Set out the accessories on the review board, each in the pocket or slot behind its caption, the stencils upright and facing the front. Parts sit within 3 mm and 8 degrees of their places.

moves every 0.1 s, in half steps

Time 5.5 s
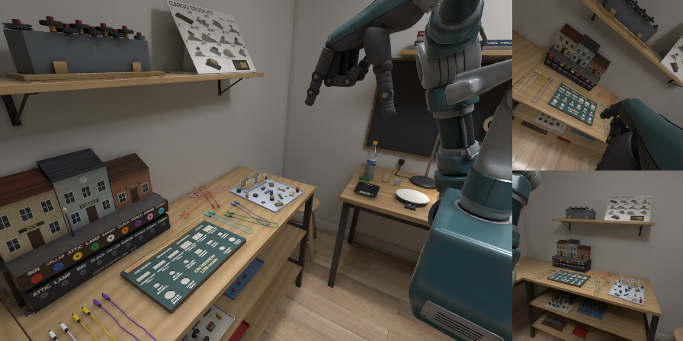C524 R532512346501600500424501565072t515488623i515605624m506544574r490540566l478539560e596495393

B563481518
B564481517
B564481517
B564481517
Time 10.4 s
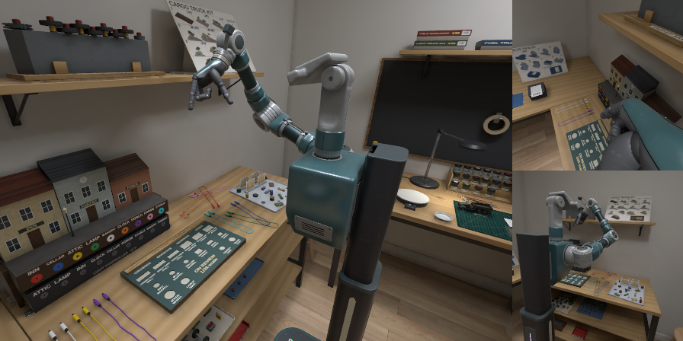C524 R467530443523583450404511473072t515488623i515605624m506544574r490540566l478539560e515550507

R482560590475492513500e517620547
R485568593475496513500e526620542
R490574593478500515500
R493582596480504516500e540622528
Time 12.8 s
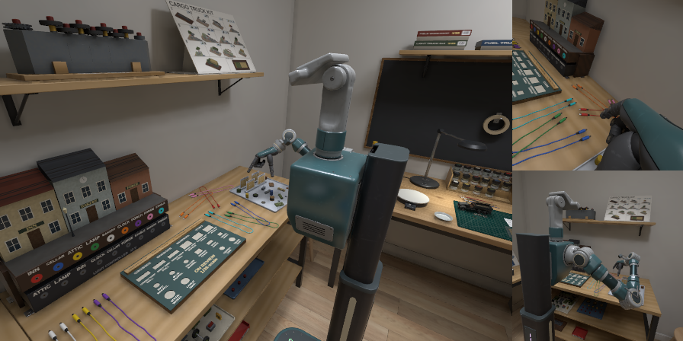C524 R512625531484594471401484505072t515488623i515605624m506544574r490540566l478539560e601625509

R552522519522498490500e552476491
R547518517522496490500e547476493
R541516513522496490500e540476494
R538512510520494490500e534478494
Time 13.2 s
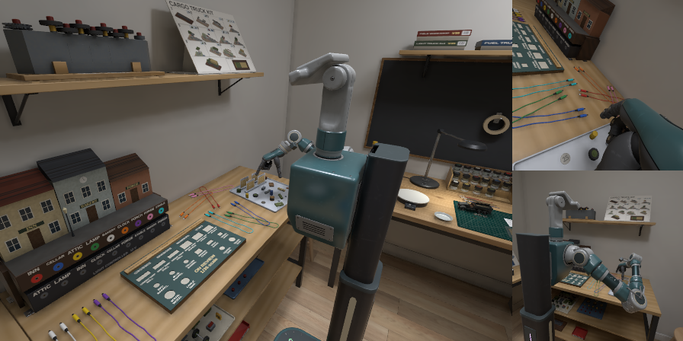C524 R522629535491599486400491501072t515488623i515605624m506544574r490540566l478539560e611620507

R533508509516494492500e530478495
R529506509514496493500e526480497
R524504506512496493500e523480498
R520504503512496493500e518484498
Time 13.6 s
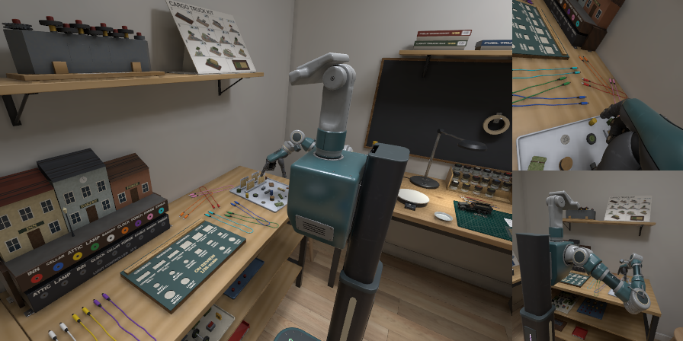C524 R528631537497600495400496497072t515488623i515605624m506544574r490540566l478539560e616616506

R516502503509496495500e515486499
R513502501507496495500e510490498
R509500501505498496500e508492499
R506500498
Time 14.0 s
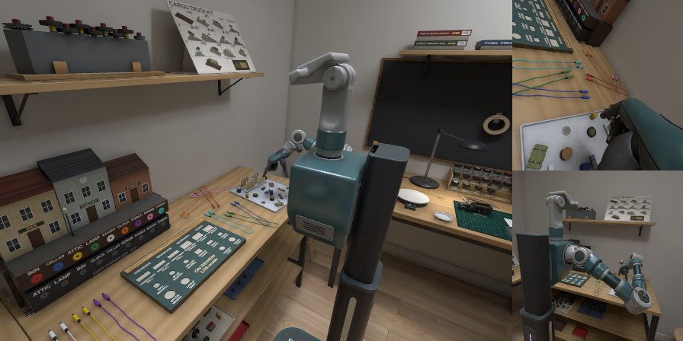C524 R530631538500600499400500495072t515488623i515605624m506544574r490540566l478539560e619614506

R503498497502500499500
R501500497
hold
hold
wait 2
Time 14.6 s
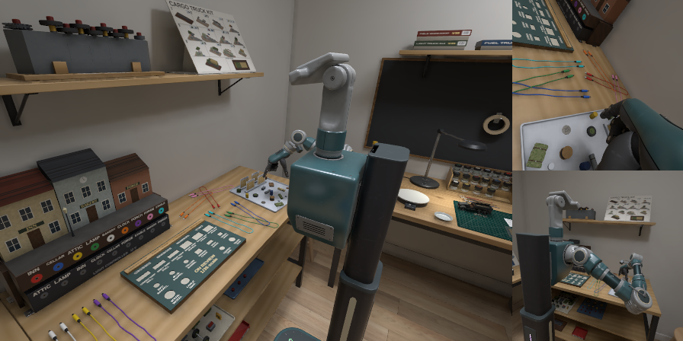C524 R531631538500600500400500494072t515488623i515605624m506544574r490540566l478539560e619614506

hold
R500498496
R502496493
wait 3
R499500498
hold
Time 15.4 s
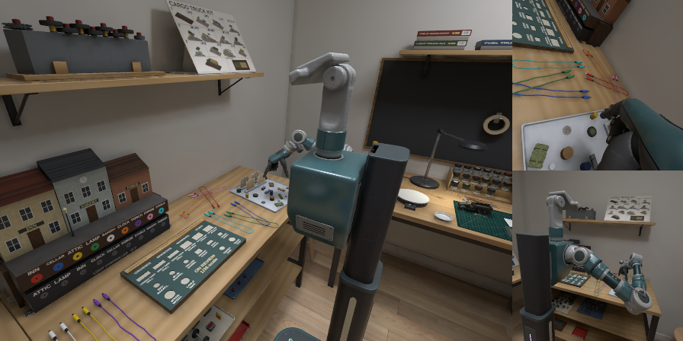C524 R531631538500600500400500494072t515488623i515605624m506544574r490540566l478539560e619614506

R499500498e502492495
Re503484490
Re503480486
Re503480484
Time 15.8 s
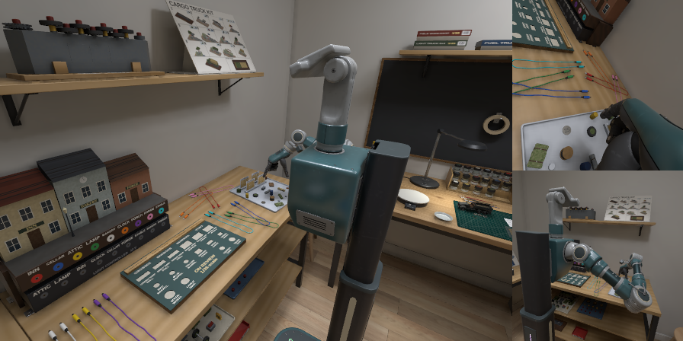C524 R531631538500600500400500494072t515488623i515605624m506544574r490540566l478539560e619611504

Re503476484
Re503474486
Re503474486
R499498498e501478487
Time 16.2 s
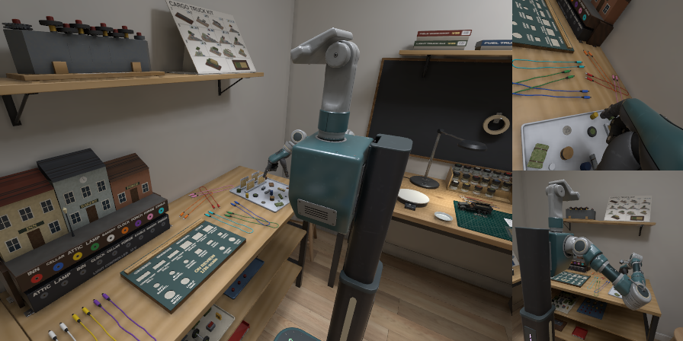C524 R531631538500600500400500494072t515488623i515605624m506544574r490540566l478539560e620606502

Re500480489
Re502484493
R501498497
hold
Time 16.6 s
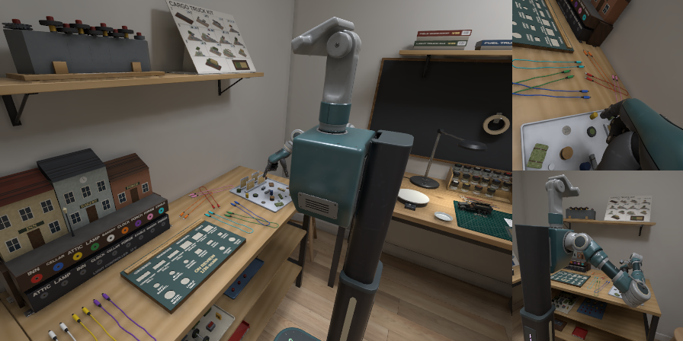C524 R531631538500600500400500494072t515488623i515605624m506544574r490540566l478539560e620603500

hold
hold
R499492498
R497490499t500503501i500492502
R496512500t500508501i500487501
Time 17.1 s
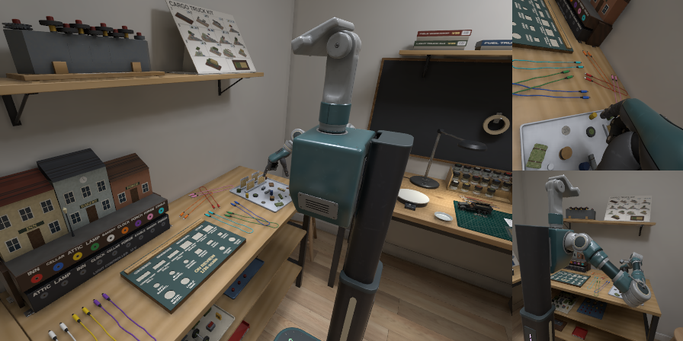C524 R531630538500600500400500494071t515488623i515604624m506544574r490540566l478539560e620602500

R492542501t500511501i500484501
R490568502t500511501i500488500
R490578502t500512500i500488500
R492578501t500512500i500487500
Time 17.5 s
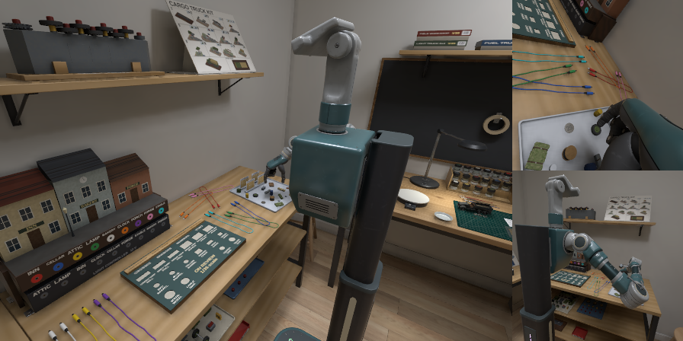C524 R529642539501600500400500494049t515501625i515586625m506544574r490540566l478539560e619606499

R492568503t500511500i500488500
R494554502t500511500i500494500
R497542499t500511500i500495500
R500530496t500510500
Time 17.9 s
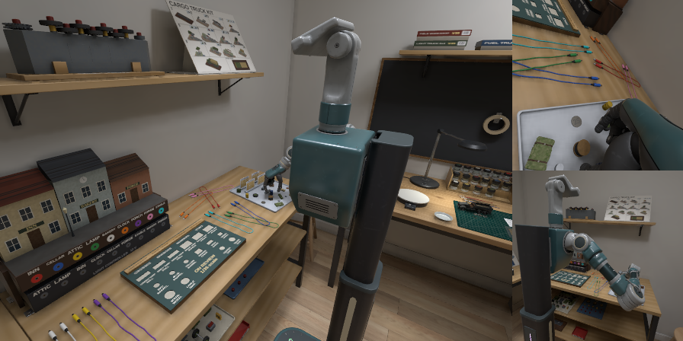C524 R528654539501600500400501494029t515515625i516575625m506544574r490540566l478539560e617610497

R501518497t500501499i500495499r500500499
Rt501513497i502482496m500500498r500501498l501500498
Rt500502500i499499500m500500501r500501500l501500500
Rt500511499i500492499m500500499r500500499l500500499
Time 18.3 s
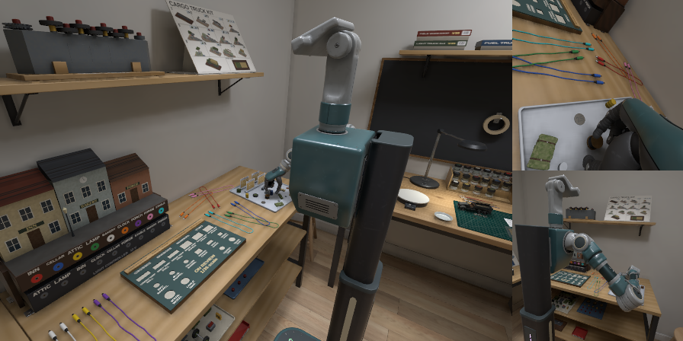C524 R528657539500600500400500494013t516525623i517563623m506543573r490540565l479539559e616610496

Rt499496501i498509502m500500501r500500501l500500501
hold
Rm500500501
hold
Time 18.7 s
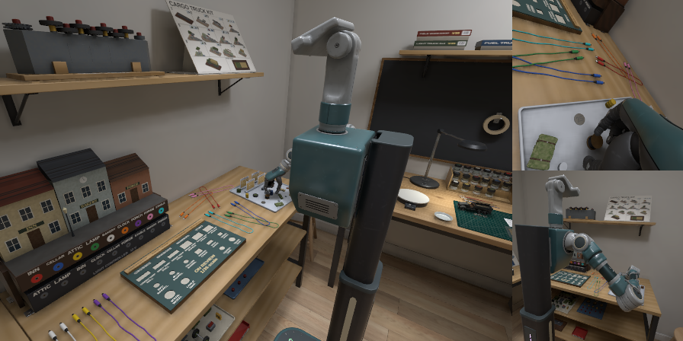C524 R528657539500600500400500494021t515522624i515571625m506543574r490540566l479539560e616610496

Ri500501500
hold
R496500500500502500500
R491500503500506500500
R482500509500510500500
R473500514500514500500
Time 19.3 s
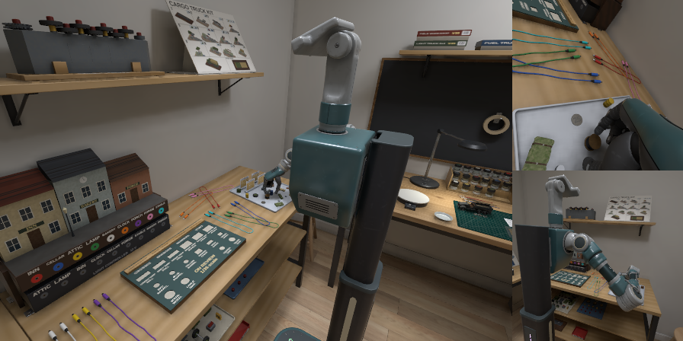C524 R526657540501600500400501498021t515521624i515572625m506543574r490540566l479539560e615611497

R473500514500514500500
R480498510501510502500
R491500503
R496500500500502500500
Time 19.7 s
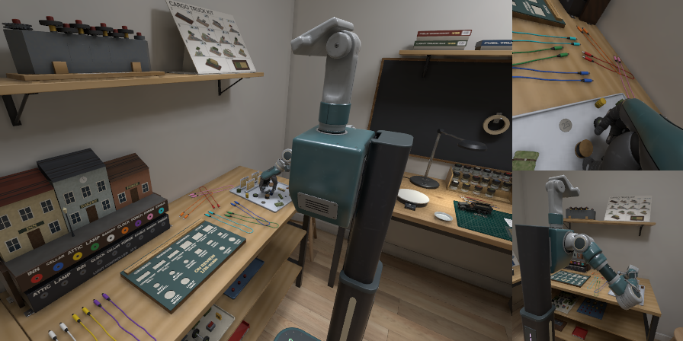C524 R522657543500600499400500505021t515521624i515572625m506543574r490540566l479539560e612612498

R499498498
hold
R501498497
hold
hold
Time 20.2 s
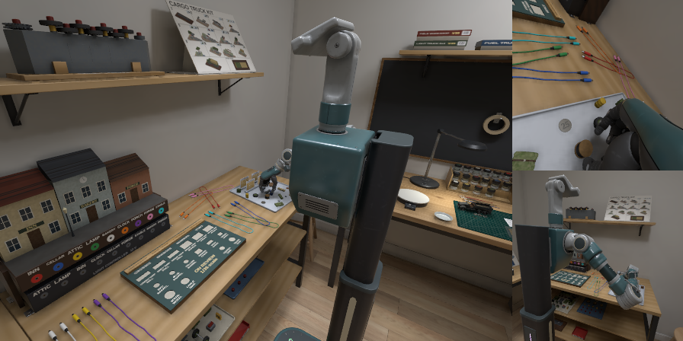C524 R522657543501600499400501505021t515521624i515572625m506543574r490540566l479539560e612612498

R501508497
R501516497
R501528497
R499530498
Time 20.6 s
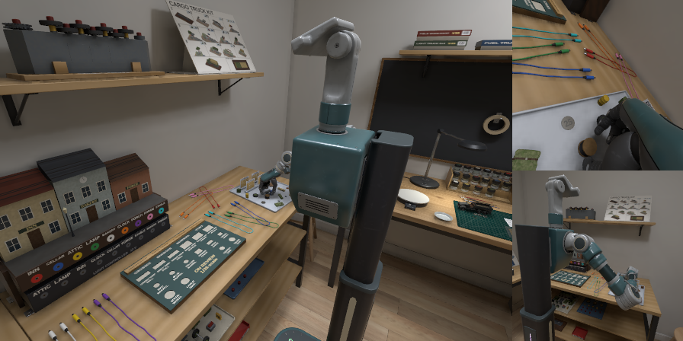C524 R522661543501600499400501505021t515521624i515572625m506543574r490540566l479539560e611613497

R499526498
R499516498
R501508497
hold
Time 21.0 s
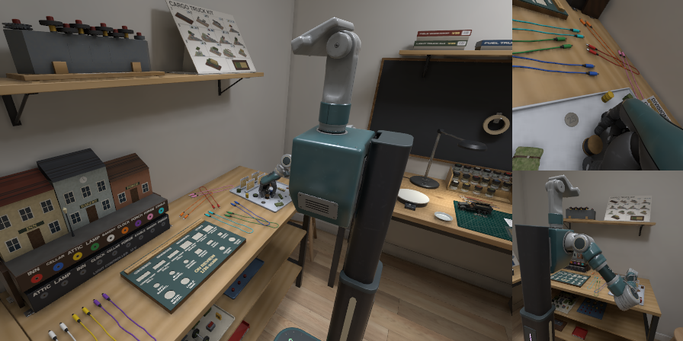C524 R522665543501600499400501505021t515521624i515572625m506543574r490540566l479539560e610614496

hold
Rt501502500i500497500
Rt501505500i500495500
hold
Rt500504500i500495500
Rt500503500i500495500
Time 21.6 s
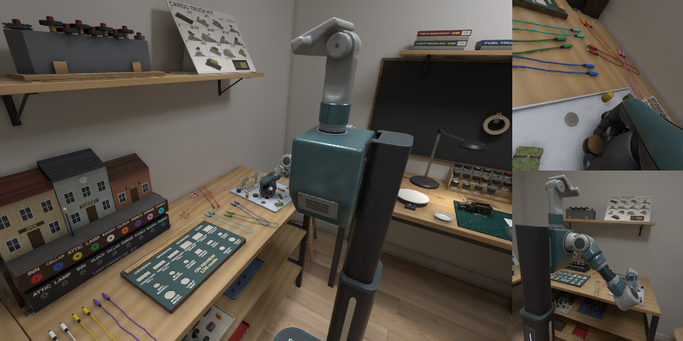C524 R522665543501600499400501505014t516526624i515567625m506543574r490540566l479539560e610614496

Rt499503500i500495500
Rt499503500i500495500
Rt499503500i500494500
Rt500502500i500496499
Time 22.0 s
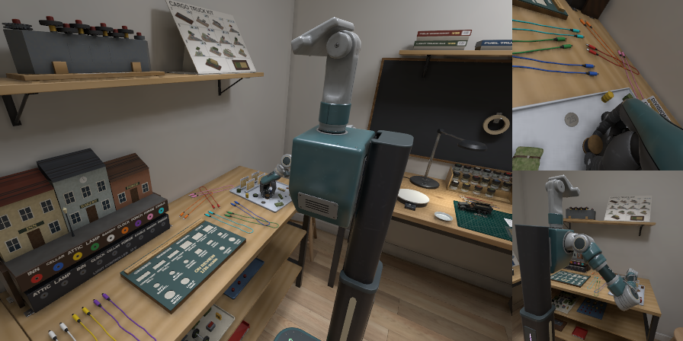C524 R522664543501600499400501505011t515528624i515563626m506543574r490540566l479539560e610614496

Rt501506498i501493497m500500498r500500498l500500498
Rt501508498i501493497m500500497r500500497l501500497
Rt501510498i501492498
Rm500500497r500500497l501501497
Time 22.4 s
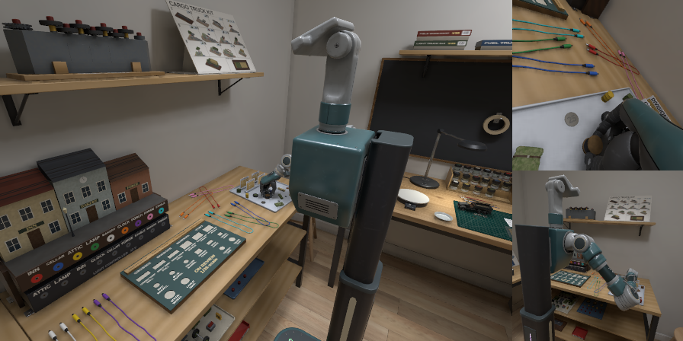C524 R522665543501600499400501505010t515528624i515562625m506544572r490540563l479539557e610614496

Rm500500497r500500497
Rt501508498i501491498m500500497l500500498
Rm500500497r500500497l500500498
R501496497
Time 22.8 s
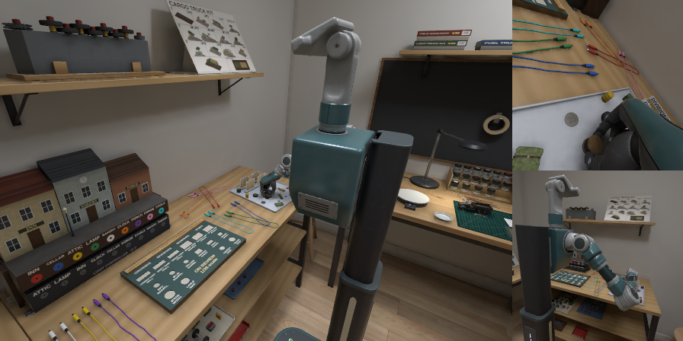C524 R522664543501600499400501505009t515529624i515562626m506544568r490540560l479540555e610614496

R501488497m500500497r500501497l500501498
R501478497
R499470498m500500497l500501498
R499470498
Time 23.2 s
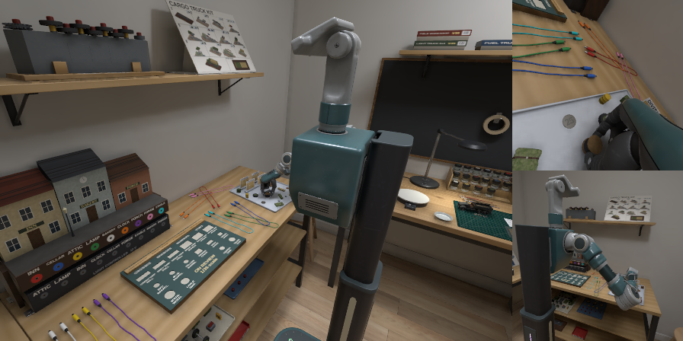C524 R522661543501600499400501505009t515528624i515562626m506544566r490541558l478541553e611613497

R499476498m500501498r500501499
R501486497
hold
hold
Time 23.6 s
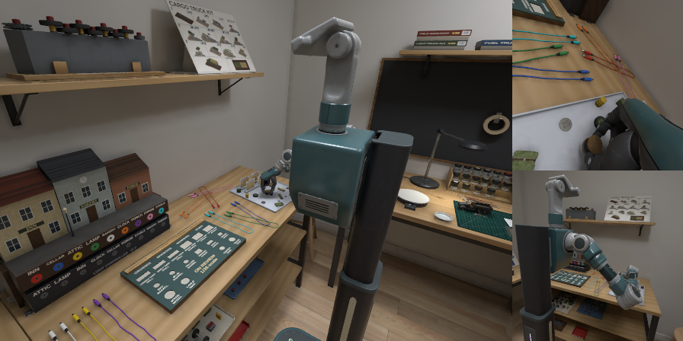C524 R522658543501600499400501505010t515529624i515562626m506545564r490542557l478541552e612612498

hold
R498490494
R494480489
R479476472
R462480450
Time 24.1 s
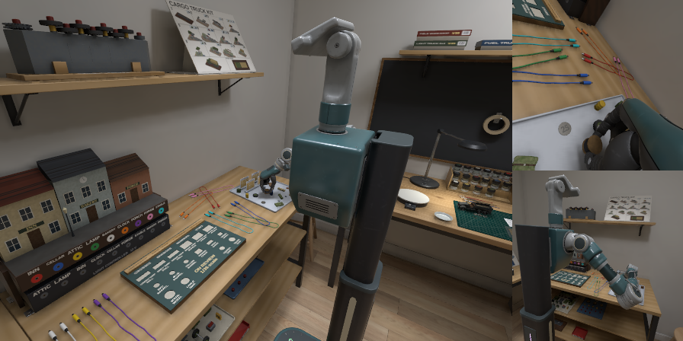C524 R520655541501600499400501505010t515528624i515562626m506545564r490542557l478541552e611612499

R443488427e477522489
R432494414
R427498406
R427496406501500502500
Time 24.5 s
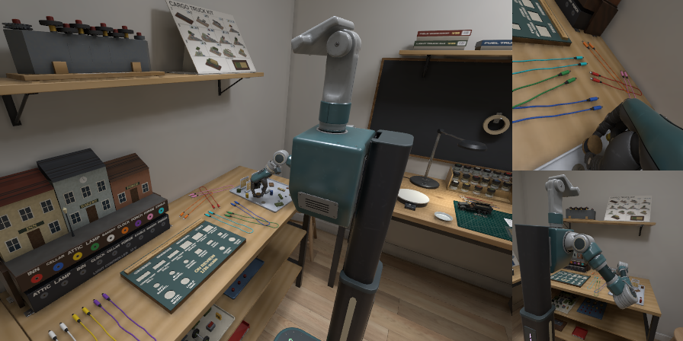C524 R507654526501600499400501505010t515528624i515562626m506545564r490542557l478541552e605617497

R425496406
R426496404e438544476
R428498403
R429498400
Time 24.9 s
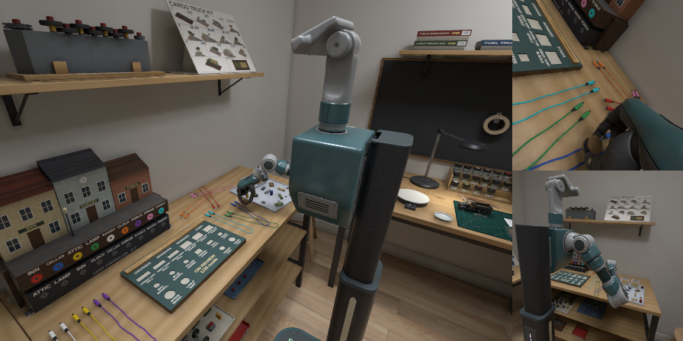C524 R491653507500600500400500505010t515529624i515562626m506545564r490542557l478541552e593625493

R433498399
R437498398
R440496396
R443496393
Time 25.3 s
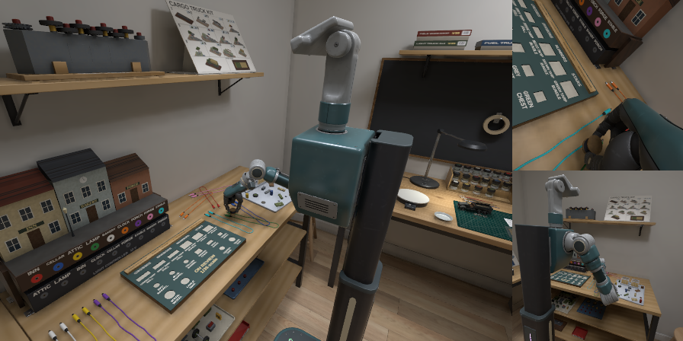C524 R478653487500600500400500505010t515529624i515562626m506545564r490542557l478541552e579632486

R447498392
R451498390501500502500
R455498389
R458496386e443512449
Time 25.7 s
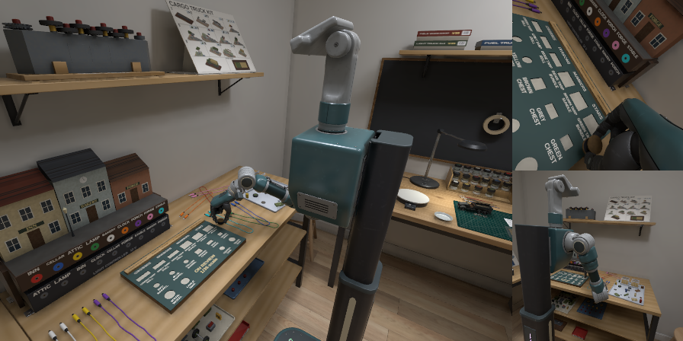C524 R467652466500600500400500505010t515529624i515562626m506545564r490542557l478541552e566637475

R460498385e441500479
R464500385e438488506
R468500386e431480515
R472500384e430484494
